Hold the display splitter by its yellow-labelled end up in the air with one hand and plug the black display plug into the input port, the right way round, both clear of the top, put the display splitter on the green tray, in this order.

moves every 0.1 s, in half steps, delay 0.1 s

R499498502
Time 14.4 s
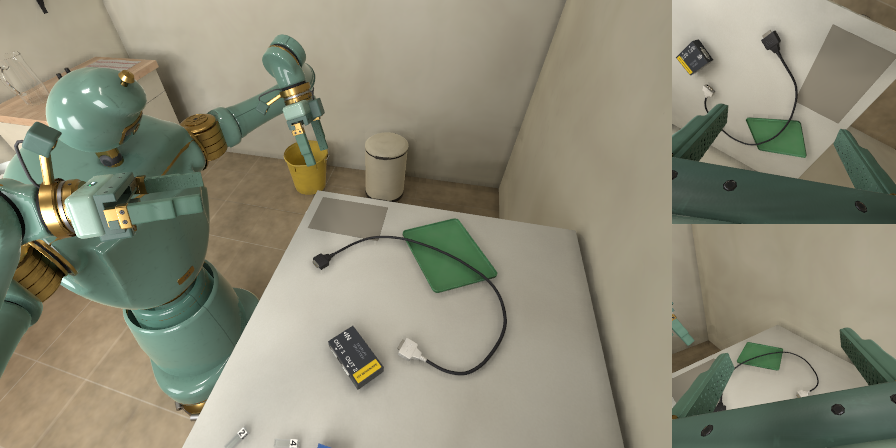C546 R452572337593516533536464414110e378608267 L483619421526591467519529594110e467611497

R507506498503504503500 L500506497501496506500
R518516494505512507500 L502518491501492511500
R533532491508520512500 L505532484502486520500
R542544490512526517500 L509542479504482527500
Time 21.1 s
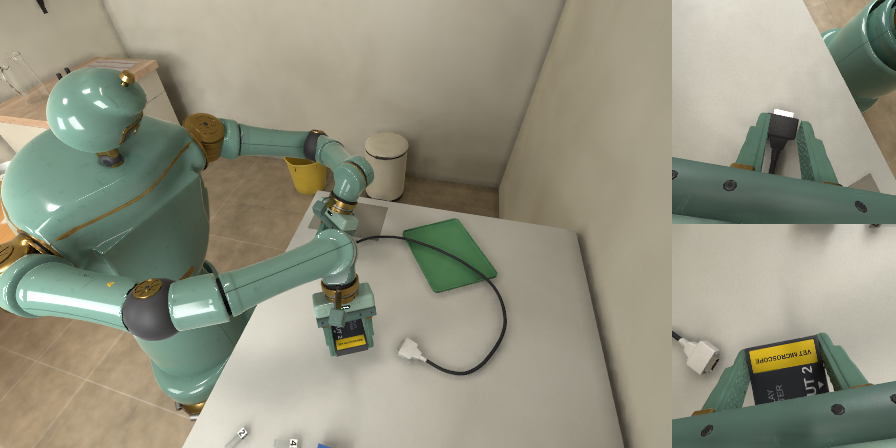C546 R496668326508592462401502485065e426612317 L480669390458586471443500582028e477643470

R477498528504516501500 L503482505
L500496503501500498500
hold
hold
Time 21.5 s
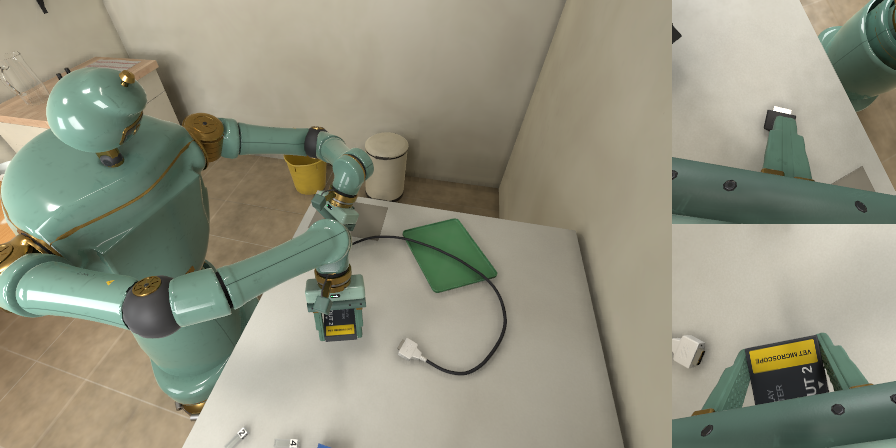C546 R492668331504593463400502495065e426612318 L481666391460587471443500582000e478640470

L500506503500500500540
L503514503499500502540
L506524505499500502540
L508528506499500502522
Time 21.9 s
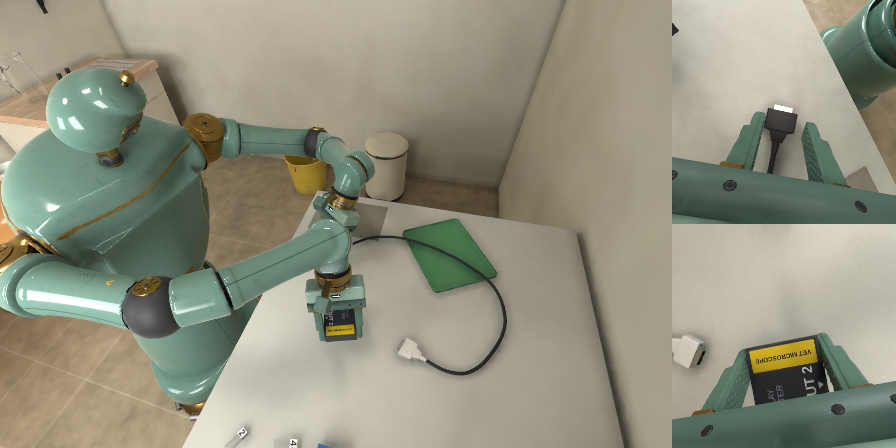C546 R492668331504593463400502495065e426612318 L482668391459587471443500582049e478641470

L505530504499500502500
L500532500
L493532497
L488532493500500500500
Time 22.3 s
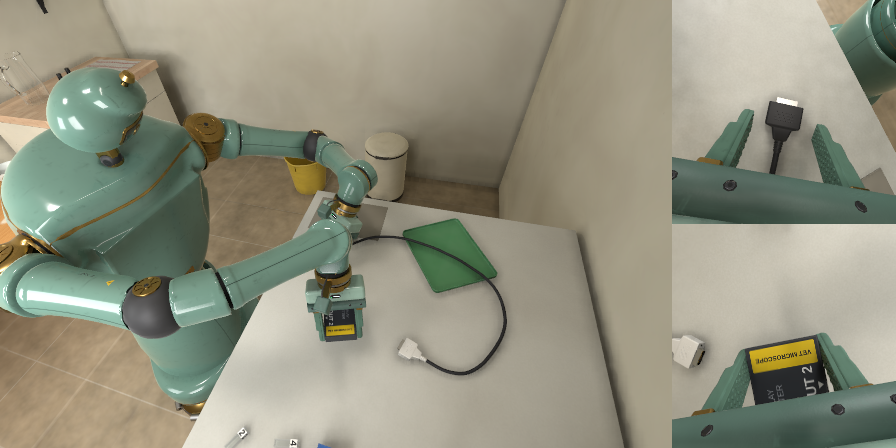C546 R492668331504593463400502495065e426612318 L483675391458586471443500582061e476644471

L488524493
L489518494
hold
hold
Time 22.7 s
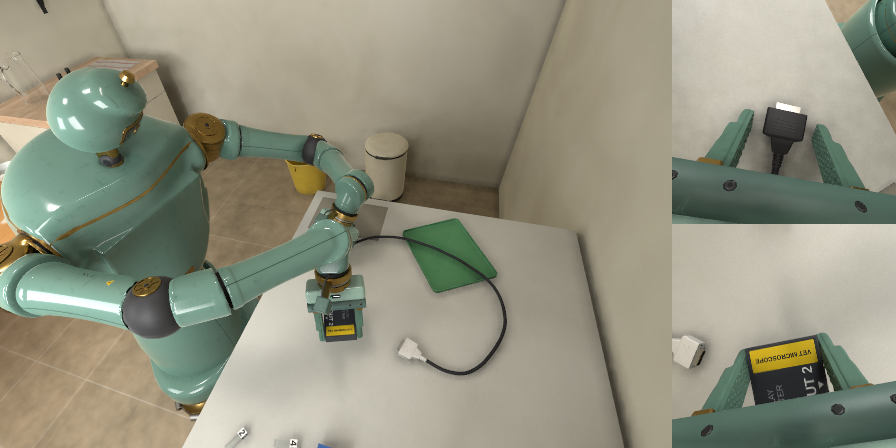C546 R492668331504593463400502495065e426612318 L480680390458586471443500582061e475647471

hold
L498498499500500500460
L497498500500500500460
L499500502500500500460
L499500502500500500490
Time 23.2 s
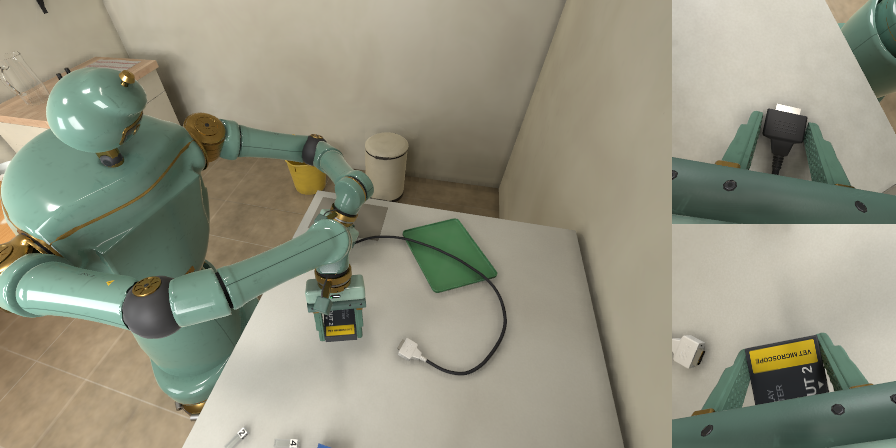C546 R492668331504593463400502495065e426612318 L480680390458586471443500582039e475647470

L500500500500500500490
L500500500500500500490
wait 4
R489496514503508500500 L497490500
R476496530504518498500 L497480500
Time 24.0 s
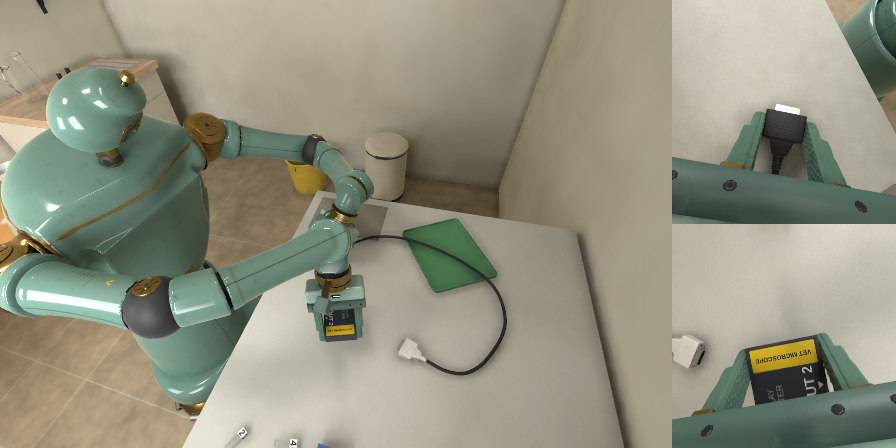C546 R492668331504593463400502496065e426612318 L480680390458586471443500582039e475647471

R462496547504528498500 L499466502
R455498556507536498500 L499458502
R453498562507538498500 L500454500
R451498561507538498500 L502454501501500498500
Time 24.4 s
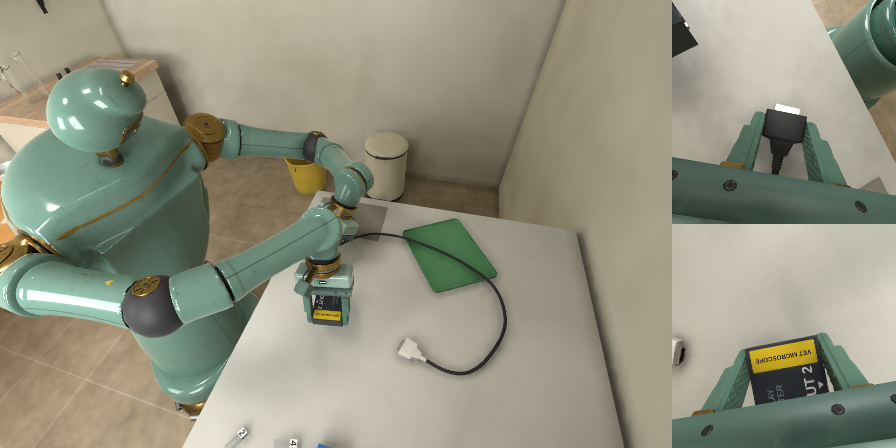C546 R484668341498594467402504518065e426611318 L480673390458586471443500582039e476645470

R450496562507538498500 L507452508502500494500
R453496562507538498500 L513452513504500488500
R453498562507538498500 L519454518507500485500
R453500562507538498500e502510507 L524460522508500483500
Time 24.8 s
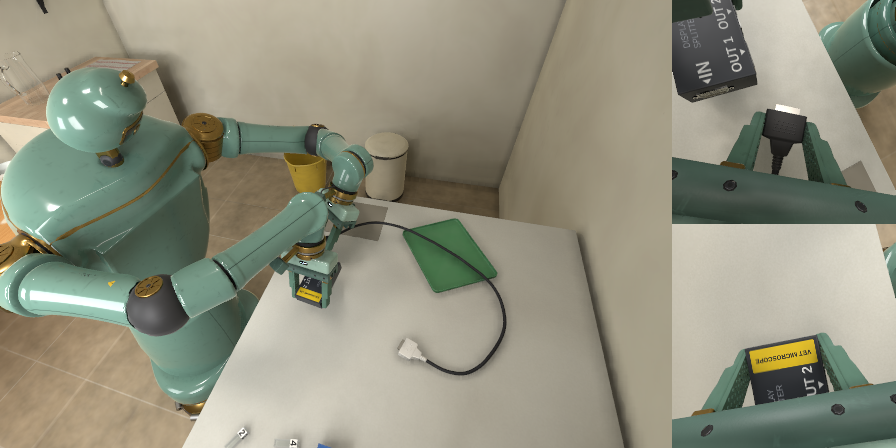C546 R474668354492596472411505545065e426613319 L483663392463589473443501582039e478639470

R453498562508538496500e502510507 L525470523509500482500
R454496563508538496500 L524480522509500482500
R453498562507538495500 L514490514507500485500
R455500559505536497500 L505498507504498488500
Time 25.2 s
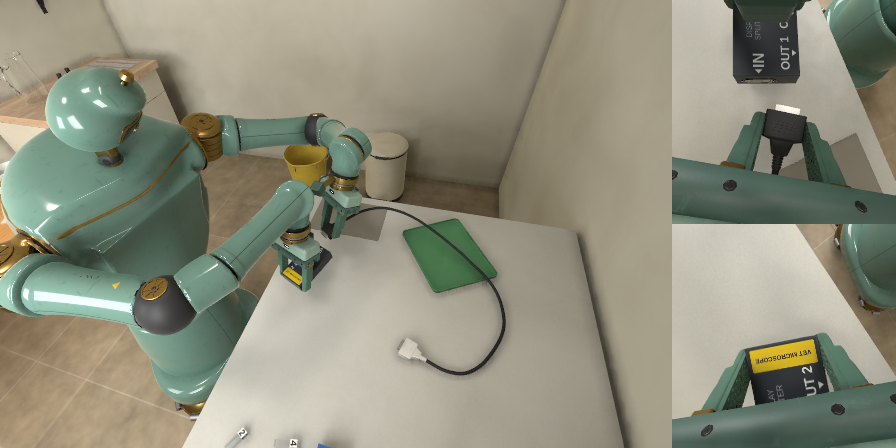C546 R465668368488597480427505568065e427615321 L488658396474594478443503582039e480631472

R463498550505530497500 L497500500
R471498539504522498500 L493500497503500497500
R482498522503512500500
hold
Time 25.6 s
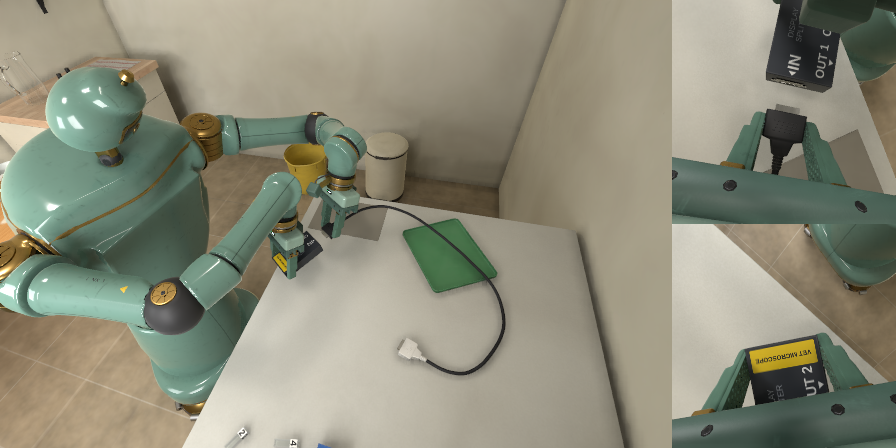C546 R457668377486598485442504581065e427620323 L487658396478596480443504582039e480630472

R500498500
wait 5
R499496502 L497498500
hold
hold
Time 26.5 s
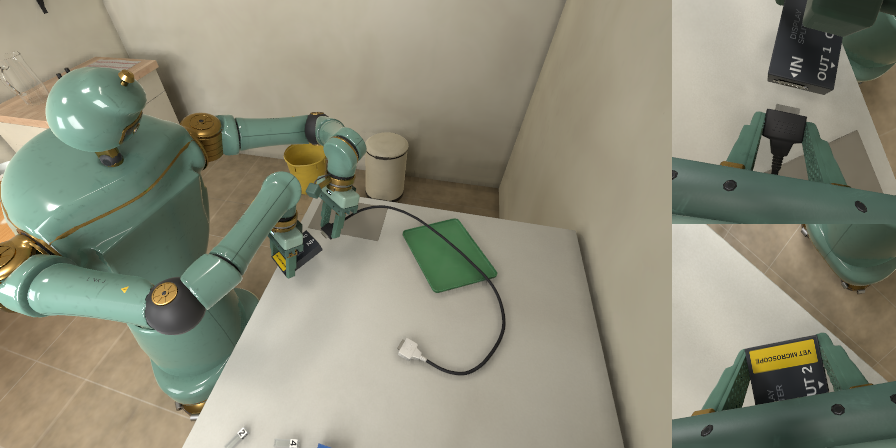C546 R457668377486598486443504582065e427621324 L487658396478596480443504582039e480630472

hold
L492498494500502497500
R497498500 L486498489
L483500486501502498500
L482502488
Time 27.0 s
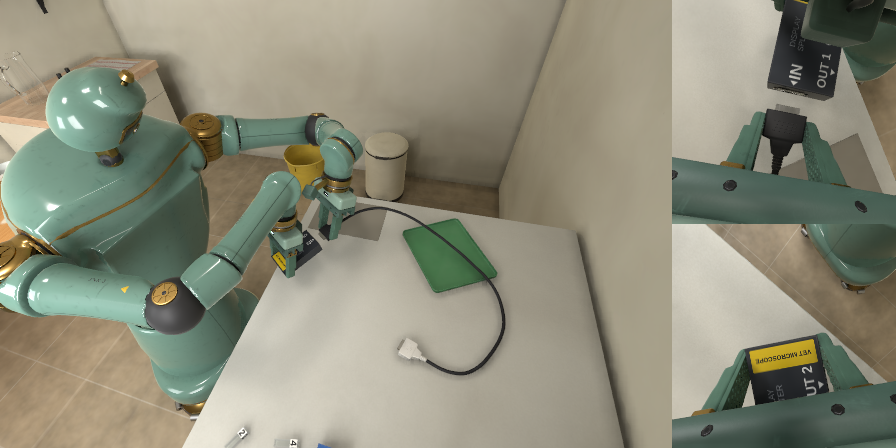C546 R457668377486598486443504582065e427621324 L486658395479596481444505582039e480630471

L485502490
L491500495
L493500497
L493500497
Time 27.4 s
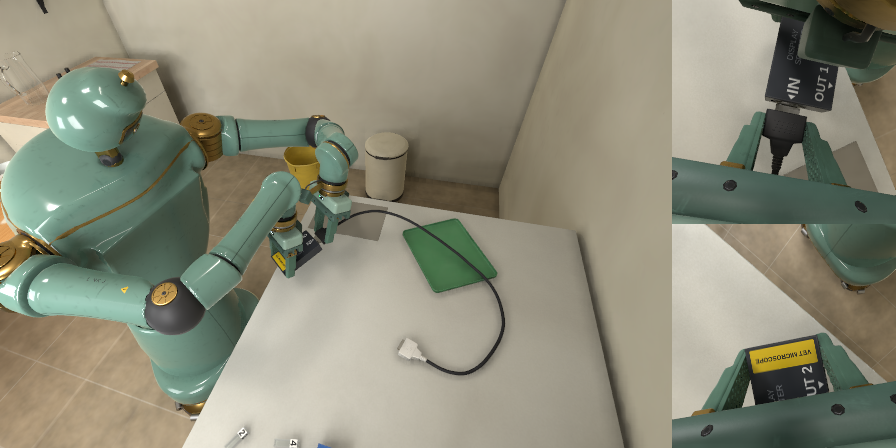C546 R457668377486598486443504582065e427621324 L483659393479596481444504583039e480631469

L489500494499500502500
R500498500500500497500 L486502492497500503500
L483504489
R503496503 L479504488497502503500
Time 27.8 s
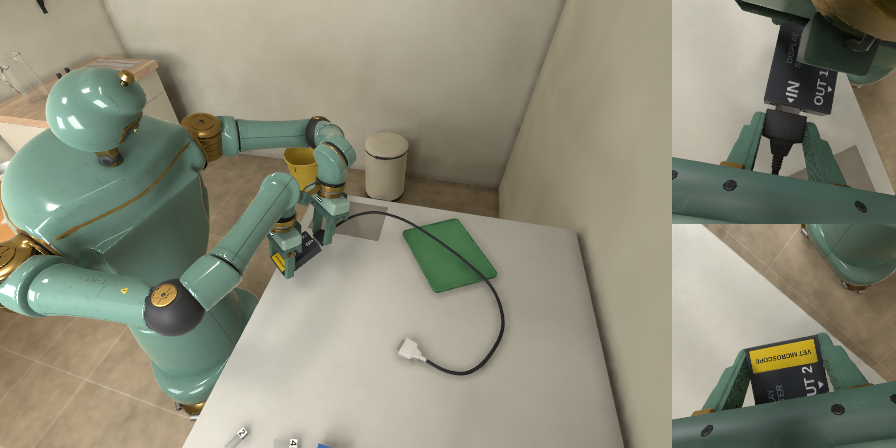C546 R457668377486598485443504582065e427621323 L482659392479596481443504582039e480632469

L477504487496502505500
L477504487
L480502489
L483502492
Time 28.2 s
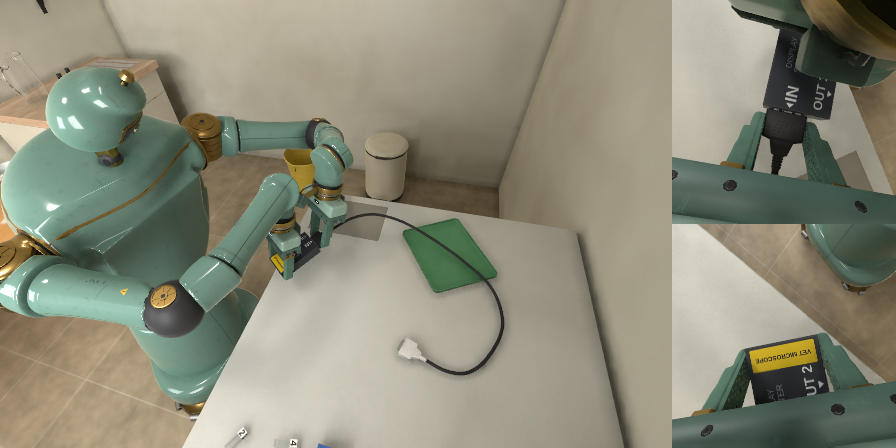C546 R456669376485598485444504583065e427621323 L481660391479596480443505582039e480633468

L490500497
L499498502497502503500
L505494507500502500500
L509494508
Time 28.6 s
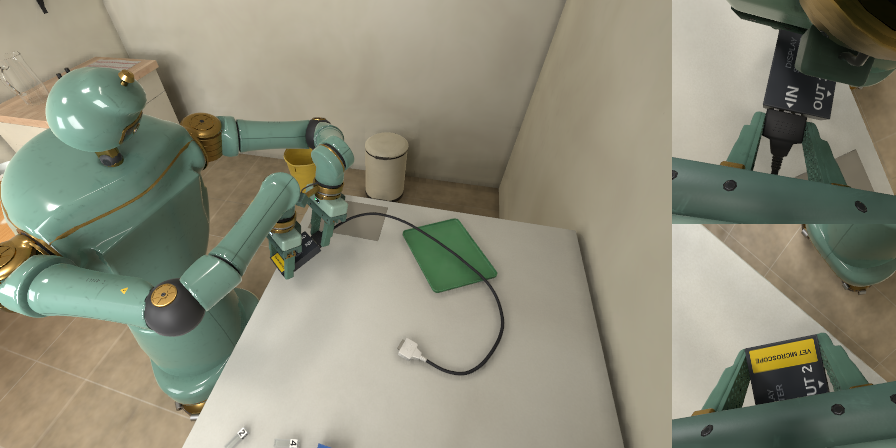C546 R457668377486598485443504582065e427621323 L481659391479596480444505582038e480632468

L508496506501500498500
L505498504501500498500
R497498500500500500500
hold
R496498499
R496498499
L500498500
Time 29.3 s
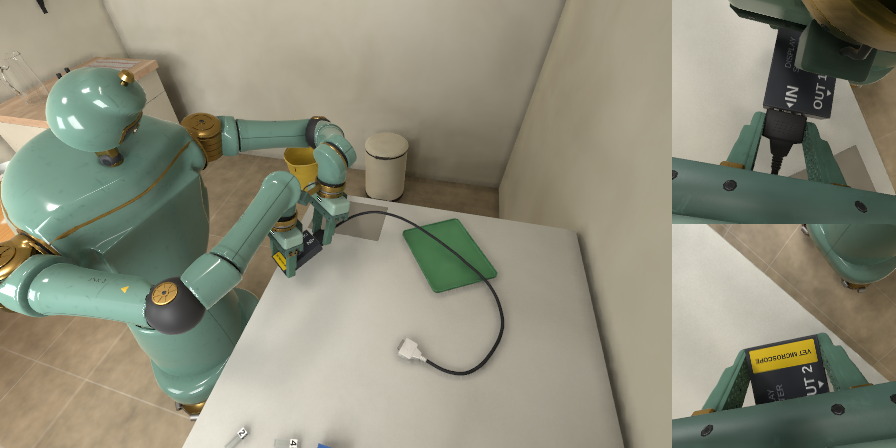C546 R458668377487598486443504582065e427621324 L482659392478596481444504583038e480632469

L498498499501500498540
L498498499501500498540
L498498499501500498540
L497498500500500500530
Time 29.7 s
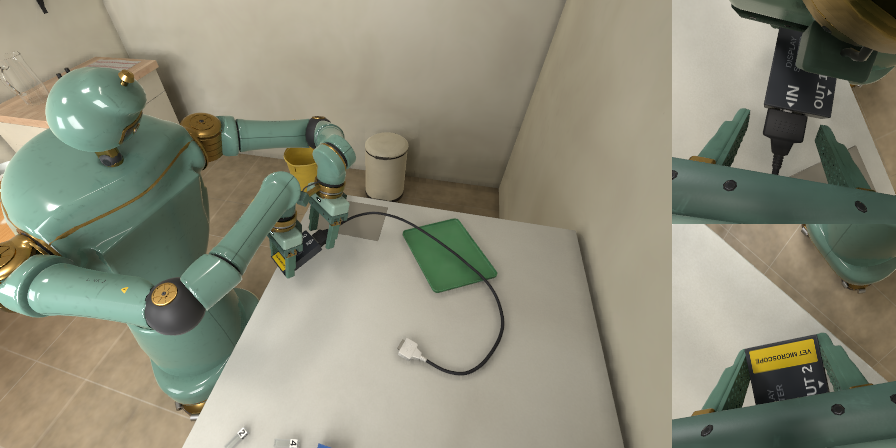C546 R457668377486598485443504582065e427621323 L482659392479596481444504583079e481632468

hold
hold
hold
hold
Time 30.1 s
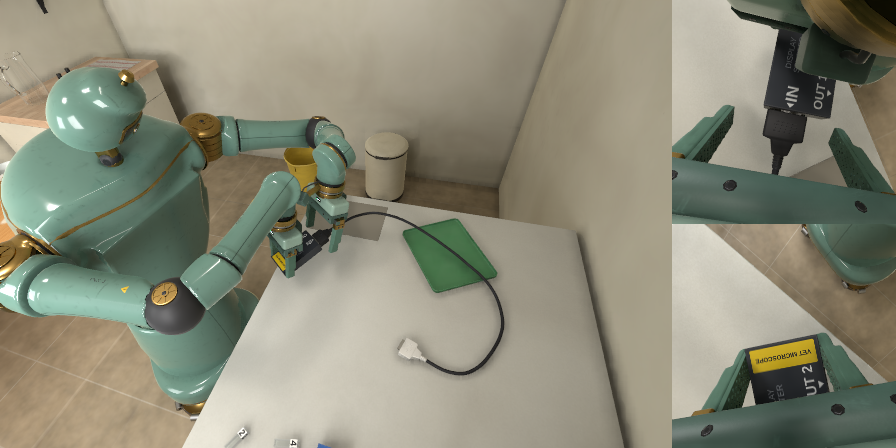C546 R457668377486598485443504582065e427621324 L482659392479596481444504583098e481632468

L496500499
L481504492492500509500
L463508485486500520500
L454512484481500526500
L457510483483500525500e485552503
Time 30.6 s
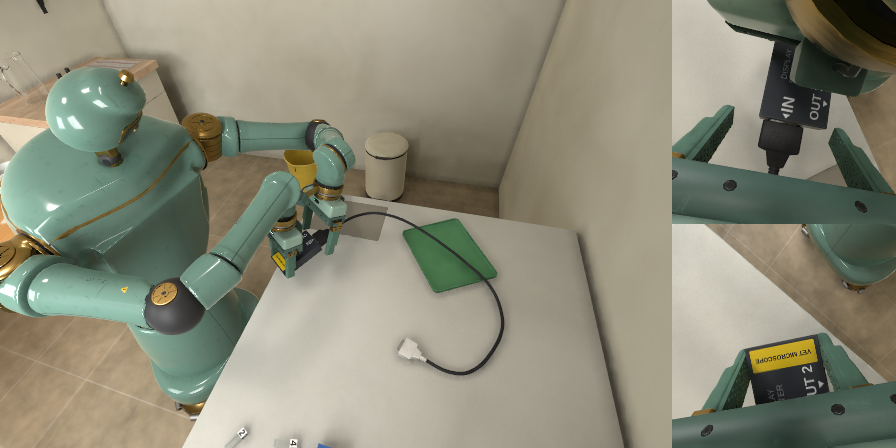C546 R457668377486598485443504582065e427621324 L478660390472593476444504583098e480635469

L473506489490500515500
hold
L497498500499500502500
L499498502499500502482
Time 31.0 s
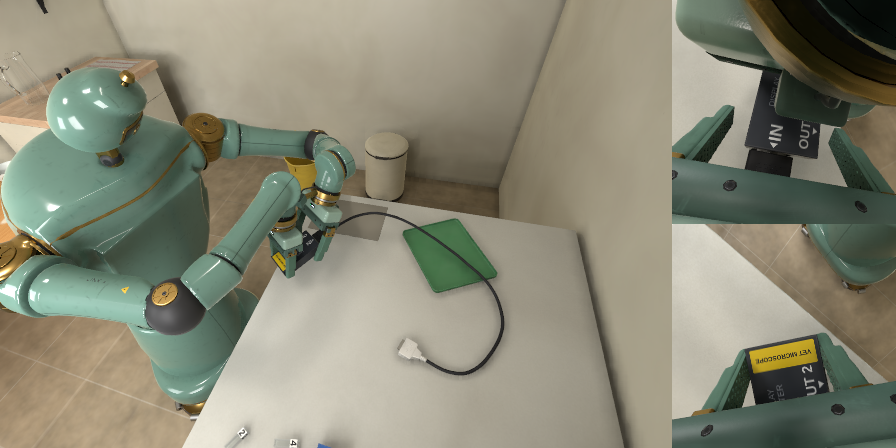C546 R457668377486598485443504582065e427621324 L472662388462587469444504582098e478642469

hold
hold
hold
L497498500500500497460
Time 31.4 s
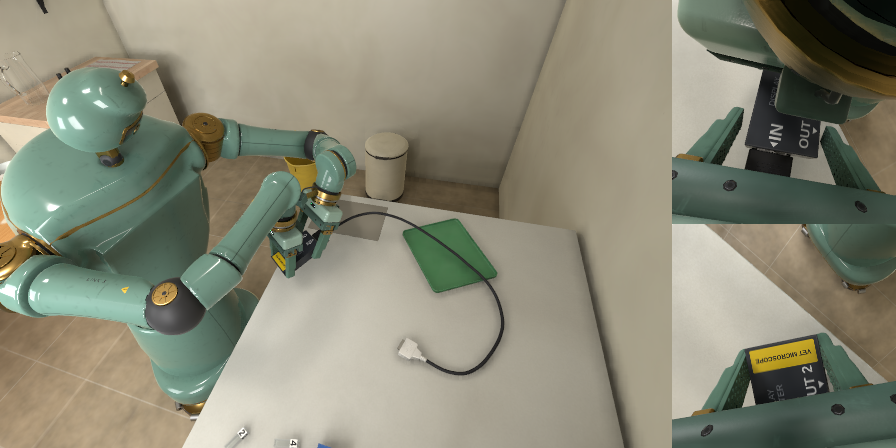C546 R457668377486598485443504582065e427621324 L472662388461587469443504582080e478642469

L497498500500500497460
L498498499500500500490
L500500500500500500490
L500500500500500500490
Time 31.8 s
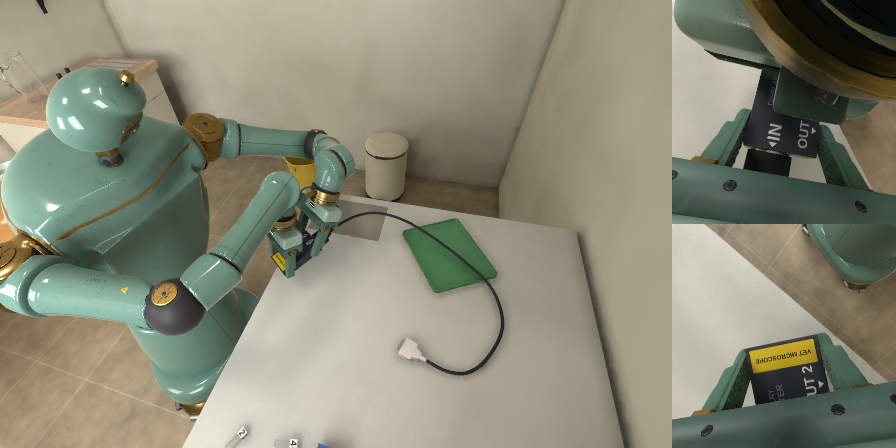C546 R457668377487598485443504582065e427621323 L472662388462587469444504582066e478642469

hold
hold
R499498502500500500527
hold
hold
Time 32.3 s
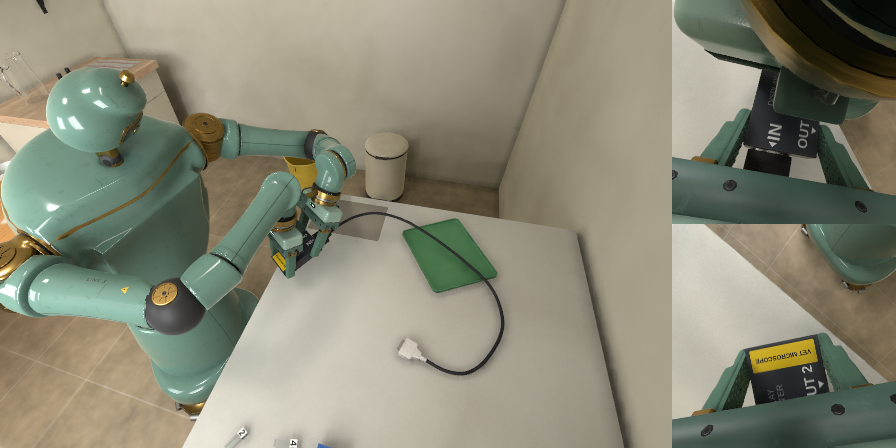C546 R457668377486598485443504582065e427621324 L472662388461587469444504583066e478642469

L497496500
R499488502
R502472504
R503450500
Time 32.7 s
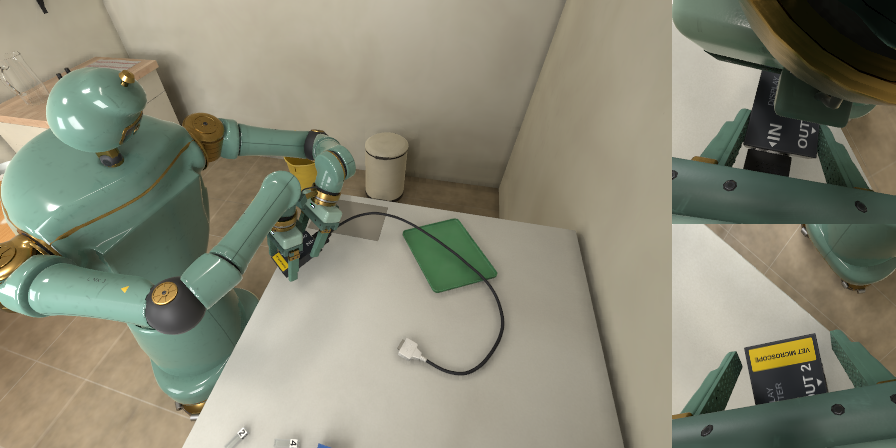C546 R457667378486598485443504582092e427620324 L472662388461587469444504582066e478642469

R498432486
R489432460 L510498500498496499500
R475448429 L529498503497488500500
R469462408 L552498503497478503500
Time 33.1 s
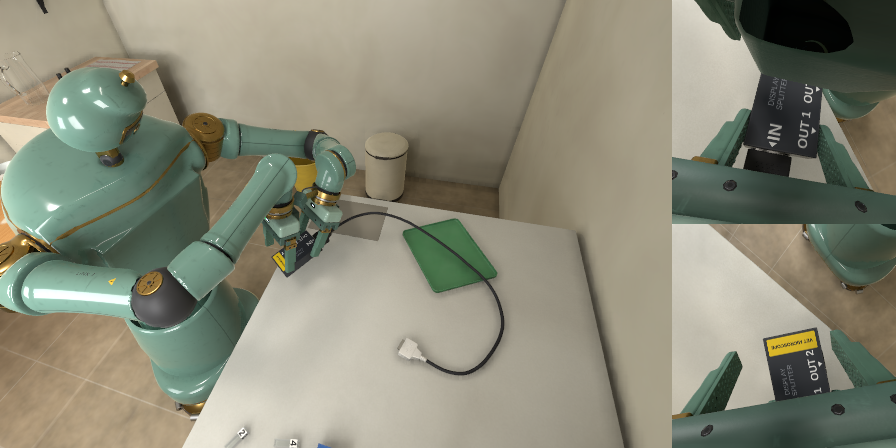C546 R457655374486598485443504582092e427611321 L473662388462587468443505582066e477642469

R465466400500500500500 L574498503496470505500
R468470410 L586498505495466503500
R472476426 L589498508495464503500
R482484452 L589500508495464503500
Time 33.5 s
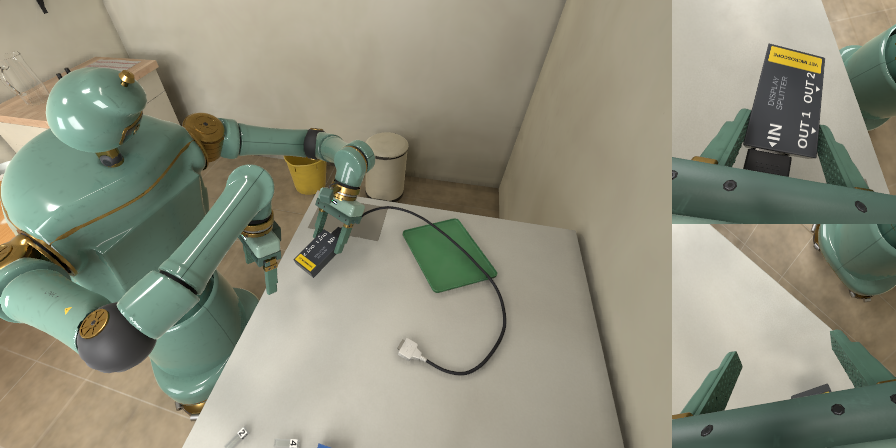C546 R450648354487598486443504582092e419606302 L488662389466585459427505569066e477642471

R492492478 L590502506495464503500
L590502506493462502500
L592502507493462502500
R497500500 L592502507493464502500
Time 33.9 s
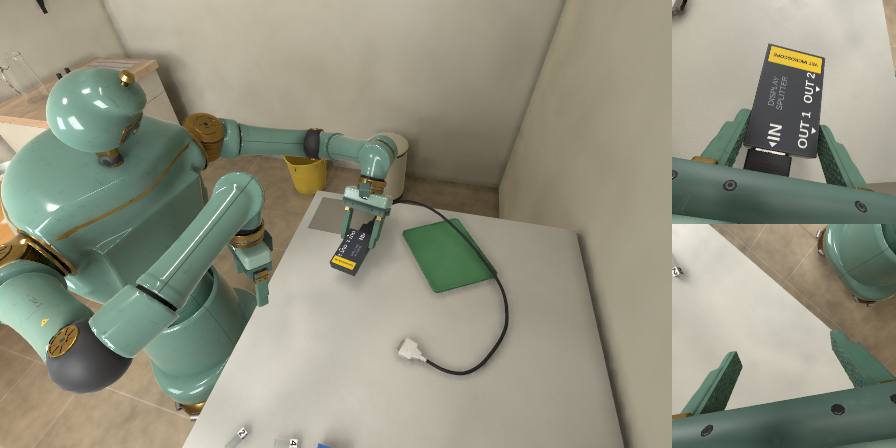C546 R448646348487598486443504582092e415604297 L507663390476582448412504547066e477642471

L592502507493464502500
L592502507493462502500
L592504507494462501500
L593506509494462501500
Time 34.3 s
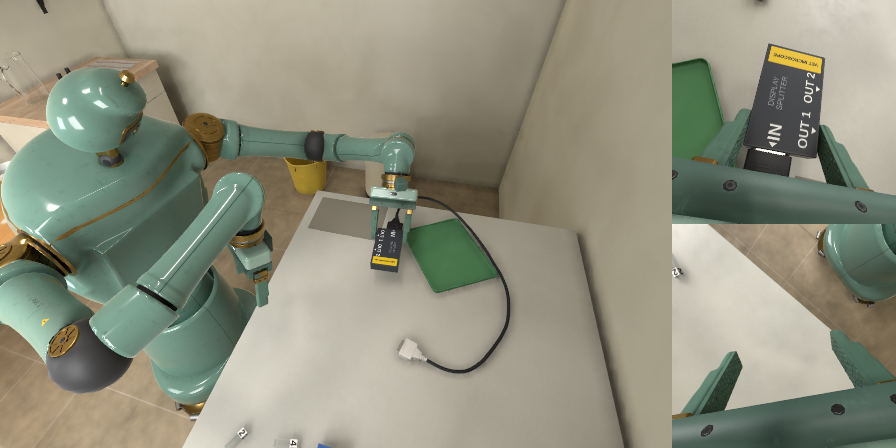C546 R448646348487598486443504582092e415604297 L526664392489578439402503522066e478642467

L592504507494464501500
L592506510494462501500
L592506510493462499500
L583506508493466499500
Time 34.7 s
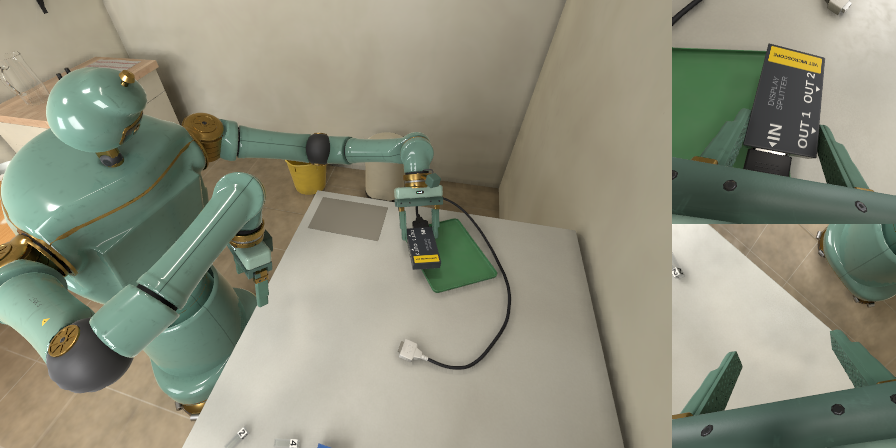C546 R448646348487598485443504582092e415604297 L546666394504576435400501495066e480640460

L567504506496474499500
L545500505497482500500
L519496502498490499500
hold
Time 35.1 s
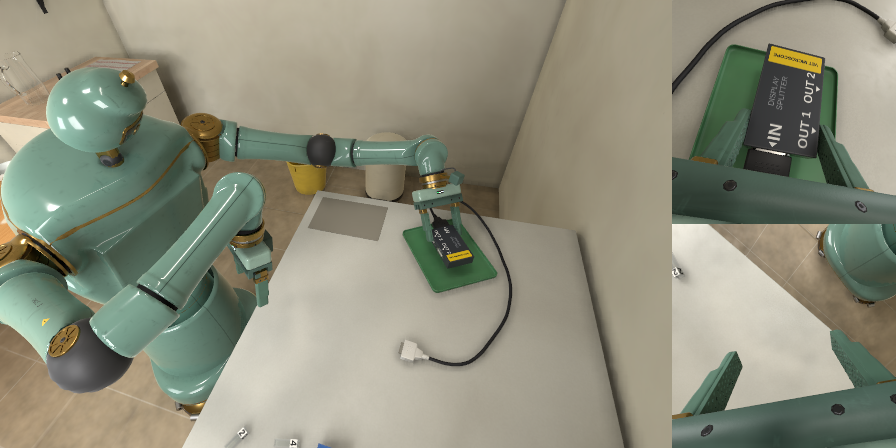C546 R448646348487598485443504582092e415604297 L561668395516573434403499476066e483636451

hold
hold
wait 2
L500494500
hold
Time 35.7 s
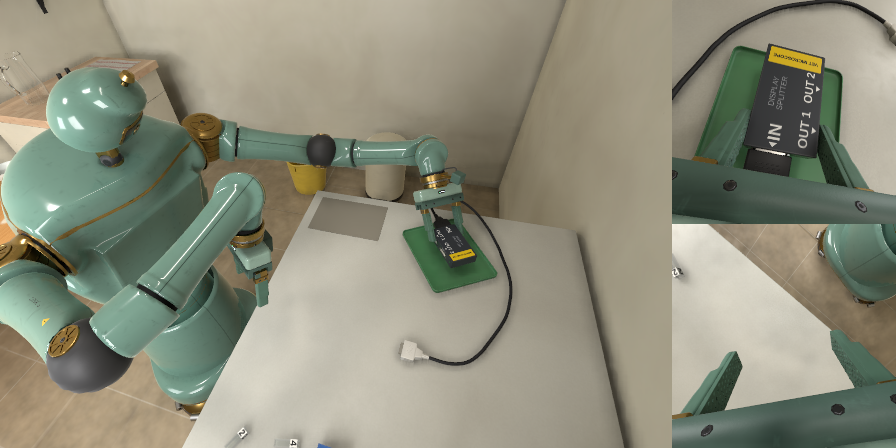C546 R448646348487598486443504582092e415604297 L561668395518573434403500474066e483636451

hold
hold
L497514500
L497530500
L499536502
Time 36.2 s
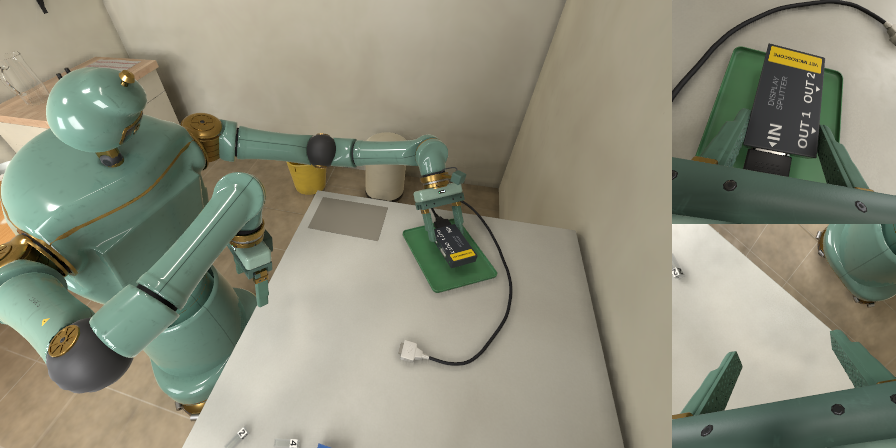C546 R448646348487598486443504582092e415604297 L561669395518573434403500474066e483636451

L499528502
L499522502
L499516502
L499508502
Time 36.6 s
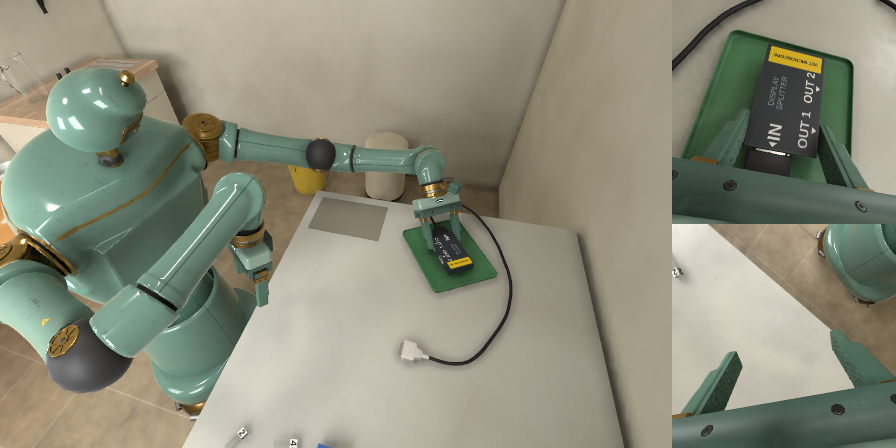C546 R448646348487598486443504582092e415604297 L561676395517573434403500474066e482639450

hold
hold
L499496502500500500519
hold
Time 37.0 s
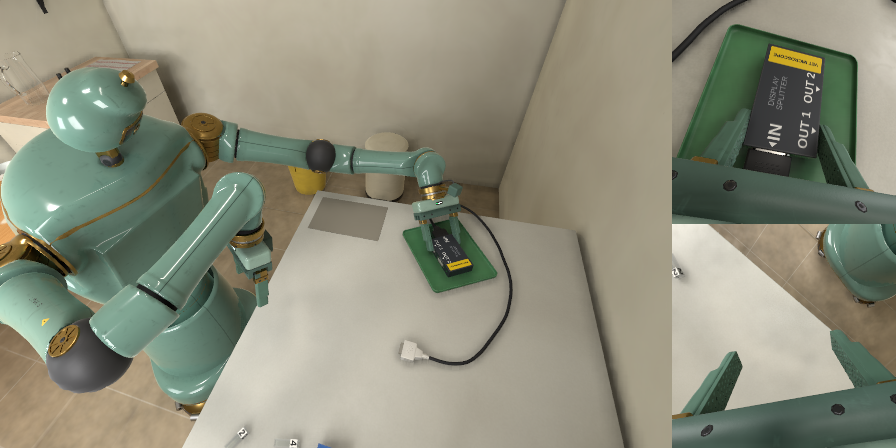C546 R448646348487598486443504582092e415604297 L561677395518573434403500474066e482639450

hold
hold
L499498502
L496486512
L491474524
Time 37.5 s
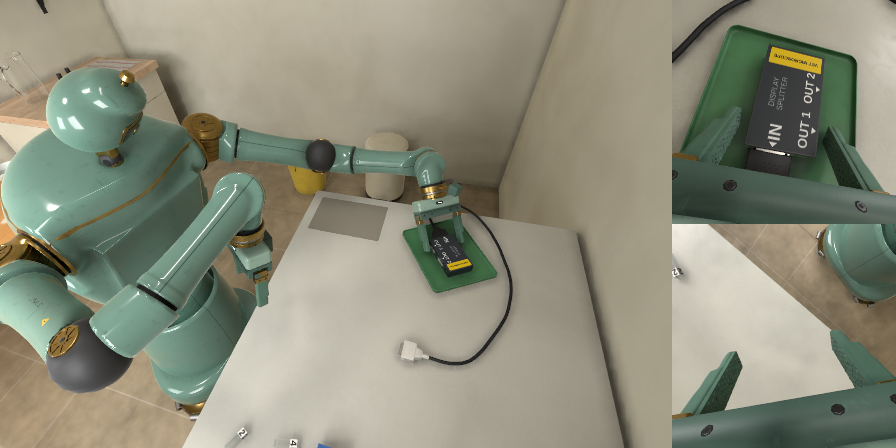C546 R448646348487598486443504582092e415604297 L561677396517573434403500474085e482639450

L485458534
L477446541e491508552
L460440537e484512564
L445436530e481512572
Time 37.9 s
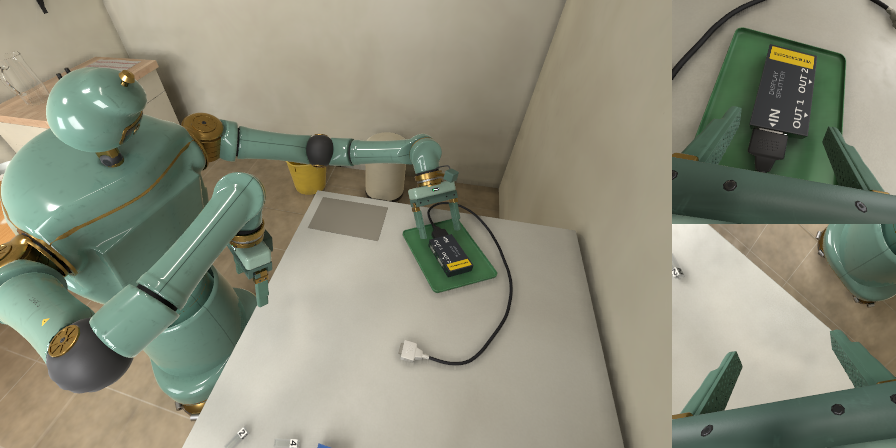C546 R448646348487598486443504582092e415604297 L559669402518573434403500474085e480640459

L434434524499502502500
L431436522
L441446516
L454460512
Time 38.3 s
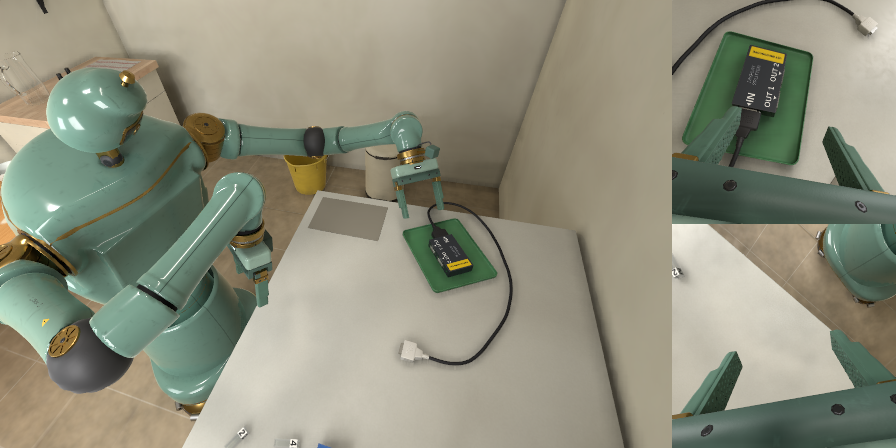C546 R448646348486598486443504582092e415605297 L546656408518573434403501474085e476642474

L474478507
hold
hold
hold
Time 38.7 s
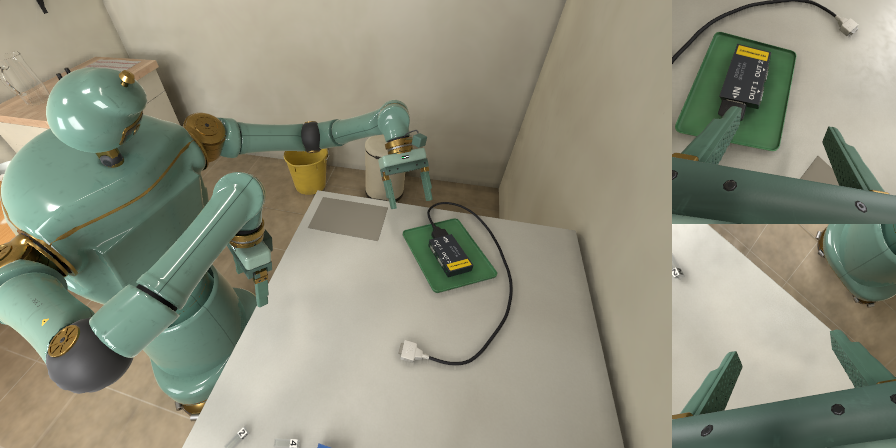C546 R448646348487598486443504582092e415605297 L540651410518573434403500474085e474641479

hold
hold
hold
L500498500
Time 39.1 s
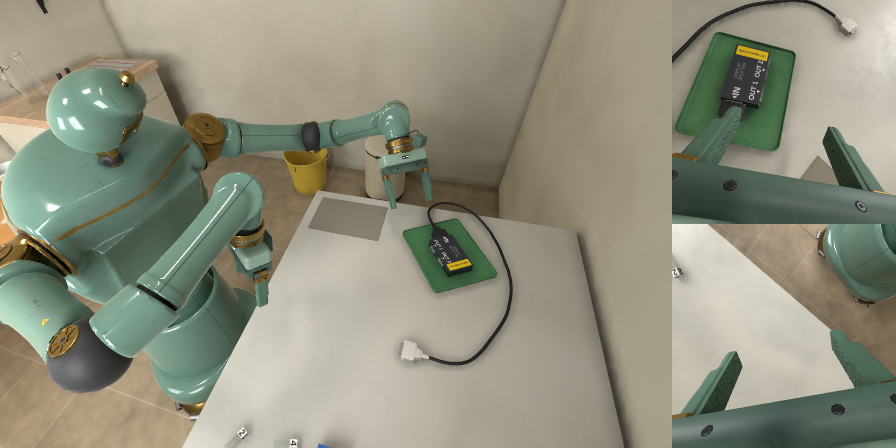C546 R448646348487598486443504582092e415605297 L540651410517573434403500475085e474641479

hold
hold
hold
hold
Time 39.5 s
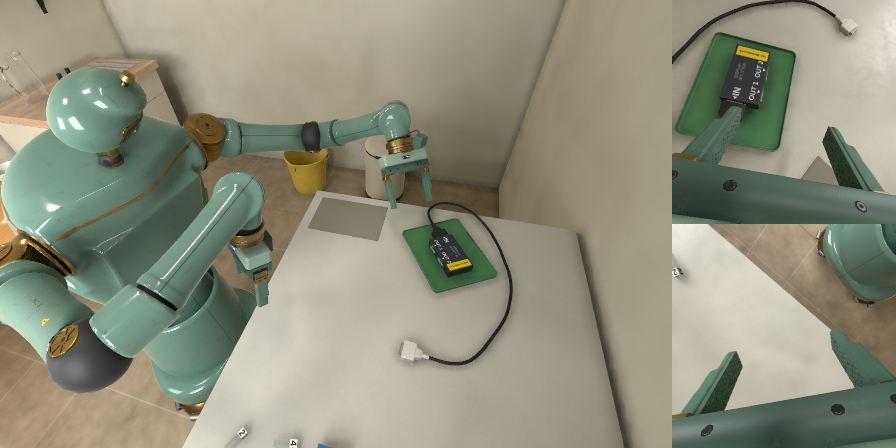C546 R448646348487598486443504582092e415605297 L540651410517573434403500475085e474641479

done
